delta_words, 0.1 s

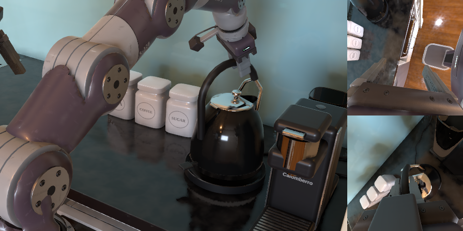R 182 373 1051, 29 83 48, 47 31 -83, 23. L -319 360 844, 42 90 11, -42 30 -86, 94. Camera 661, 2 44 90, 100 -6 0

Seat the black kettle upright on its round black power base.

R left 1 down 4 near 3 tipaway 0 close 23 L left 1 near 1 tipaway 0
